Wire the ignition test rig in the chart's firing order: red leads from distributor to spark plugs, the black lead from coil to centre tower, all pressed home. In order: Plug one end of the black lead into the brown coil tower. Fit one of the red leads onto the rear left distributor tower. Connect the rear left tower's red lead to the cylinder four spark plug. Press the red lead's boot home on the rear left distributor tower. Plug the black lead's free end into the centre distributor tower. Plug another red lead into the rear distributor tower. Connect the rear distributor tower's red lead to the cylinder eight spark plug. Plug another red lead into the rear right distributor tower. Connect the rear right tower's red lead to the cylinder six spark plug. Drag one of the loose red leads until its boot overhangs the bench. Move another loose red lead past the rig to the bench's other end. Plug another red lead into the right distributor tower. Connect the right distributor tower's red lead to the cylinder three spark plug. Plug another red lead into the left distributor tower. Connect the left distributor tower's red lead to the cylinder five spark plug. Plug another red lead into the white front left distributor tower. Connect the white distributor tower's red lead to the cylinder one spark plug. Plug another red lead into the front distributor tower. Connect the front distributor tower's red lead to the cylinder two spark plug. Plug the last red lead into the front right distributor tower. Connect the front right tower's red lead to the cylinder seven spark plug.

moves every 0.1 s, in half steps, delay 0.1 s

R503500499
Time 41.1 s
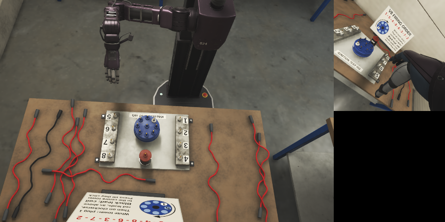C564 R460734410500600500503500400081t513490603i518589604m503590605r489590602l476588586e455721492

hold
Ri501500500r500491501l500498501
Rm501500500r500464495l502480506
Ri502500500m502500500r502446473l505455497
Rr502457456l506449473
Rl503468461
Rl502490471
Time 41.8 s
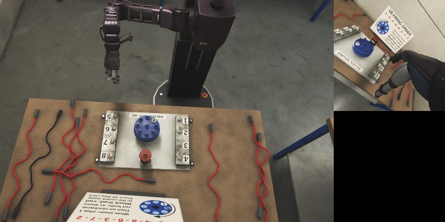C564 R460734410500600500503500400081t513490603i520589604m505590605r491536577l481543583e455721492

Rl501500488
Rt500501500i500499500m500499500r500500496l501500495
R502488501491500500500t500512501i500485501m500488500
R501474503478498499500t500512501
R502462505468498499500t500514501i500487500m500488500l500500499
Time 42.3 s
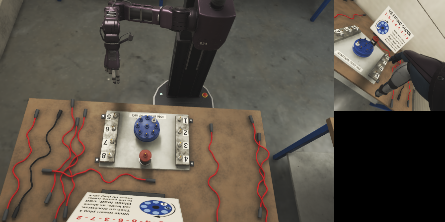C564 R460734410500600498503498400080t513493604i520584605m505586605r491533557l482533551e455721492

R502458505464498497500t500513500i500489500m500488500
R503458503464498497500t500513500i500488500m500488500
R503460503464498497500t500507500i500495500m500488500
R503460503464500497500t500504500i500496500m500495500
R501460503463500499500t500503500i500498500m500496500
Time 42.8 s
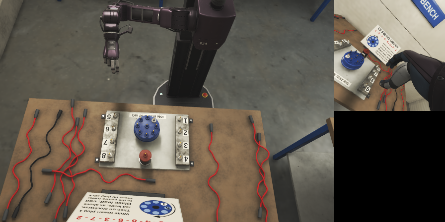C564 R460723410503594466504466406039t513513605i520565605m505565605r491533556l482533550e459731500

R501460503465498500500t500500499i500499500m500499500e515544505
R501462503464498497500t500509498i500495499m500494498r500501499l500500499e516548498
R504462502464498497500t500501500i500499500m500499500l500500499
R504462502464498497500t500510499i500495499m500495499r500501499
R504470502472498498500t500498501i500502500m500502501l500500501
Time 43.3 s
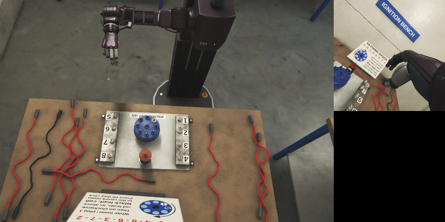C564 R460714410505581442504441419029t513518604i520561605m505560604r491534555l482533550e462739500

hold
Rr500500501
hold
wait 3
R503498497
R504498495
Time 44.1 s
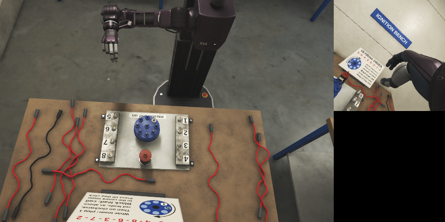C564 R460710410506573432504432427033t513517605i520562605m505562605r491534556l482533551e464743500

hold
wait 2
R503498499
R503488499e502490501
R503472499e502472501
R503456497e500458500
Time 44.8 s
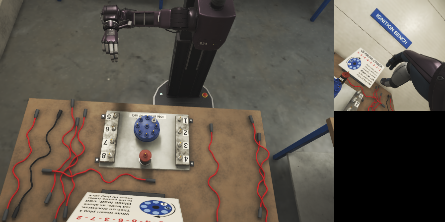C564 R461708410506573432504432427033t513517605i520562605m505562605r491534556l482533551e464740500

R503446497e497450497
R503442499e497448497
R503448499e500450500
R503462499e505458504
R503480497e505476504
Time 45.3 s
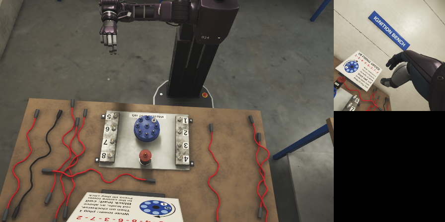C564 R461695410506573432504432427033t513517605i520562605m505562605r491534556l482533551e464728500

hold
R503500499
hold
hold
hold
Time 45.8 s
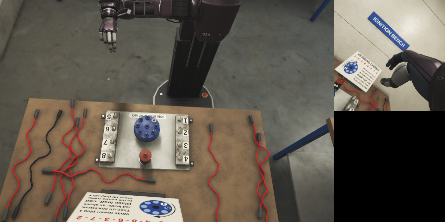C564 R461694410506573432504432427033t513517605i520562605m505562605r491534556l482533551e464727500

B501498498
B504491491
B508480480
B512468469
B516458460
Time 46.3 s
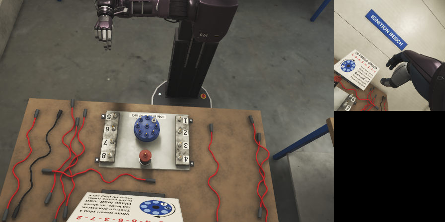C564 R450693413502573432500432427033t513517605i520562605m505562605r491534556l482533551e457727502

B519451453
B520448450
B520447448
B518451452
B516457458
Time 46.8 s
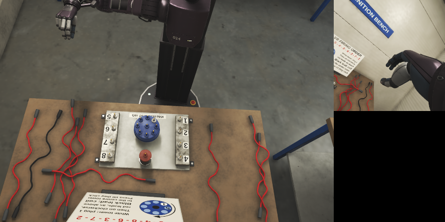C564 R409694426491573433487432428033t513517605i520562605m505562605r491534556l482533551e434727513

B513465466
B509476476
B505487488
hold
hold
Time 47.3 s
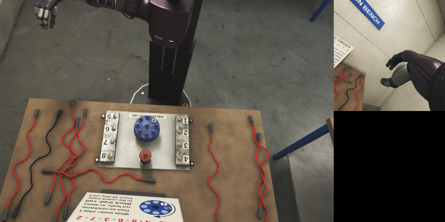C564 R393694434486573434481432429033t513517605i520562605m505562605r491534556l482533551e425727519

hold
hold
hold
hold
hold
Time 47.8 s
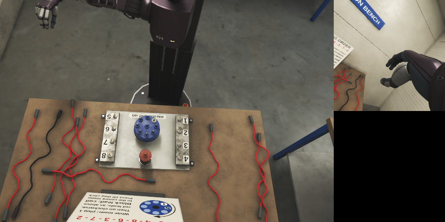C564 R394694434486573433482432429033t513517605i520562605m505562605r491534556l482533551e425727518

hold
hold
hold
R493542481505506494500
R484586467509514484500
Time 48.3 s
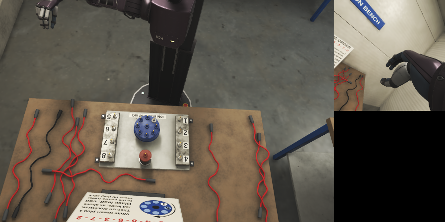C564 R394696433486574434480433429033t513517605i520562605m505562605r491534556l482533551e425727519

R480612458514518480500
R481610459514520480500
R481610459514522478500
R481610459514524478500
R480612458515528476500
